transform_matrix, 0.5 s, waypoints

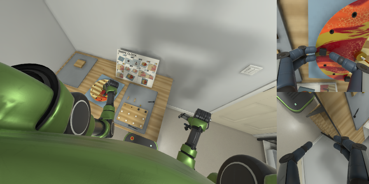R 385 -252 978, 24 35 -91, 52 74 42, 56, tips 0 -37 145, 12 36 147, -12 36 147. L 430 427 906, 0 2 -100, 11 99 2, 29, tips 0 23 129, 12 -23 131, -12 -23 131. Base. Camera 92 22 1828, 43 16 -89, 34 -94 0
right matrix: -0.820 0.519 0.241 0.385 0.572 0.742 0.349 -0.252 0.002 0.424 -0.906 0.978; gripper: 0.056; thumb: 0.000 -0.037 0.145; index: 0.012 0.036 0.147; middle: -0.012 0.036 0.147
left matrix: -0.994 0.112 0.001 0.430 0.112 0.994 0.017 0.427 0.001 0.017 -1.000 0.906; gripper: 0.029; thumb: 0.000 0.023 0.129; index: 0.012 -0.023 0.131; middle: -0.012 -0.023 0.131
base: 0.000 0.000 0.000

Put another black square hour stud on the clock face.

right matrix: -0.820 0.519 0.241 0.385 0.572 0.742 0.350 -0.252 0.003 0.425 -0.905 0.978
left matrix: -0.996 0.094 -0.003 0.421 0.094 0.996 0.006 0.370 0.004 0.006 -1.000 0.947; gripper: 0.030; thumb: 0.000 0.024 0.129
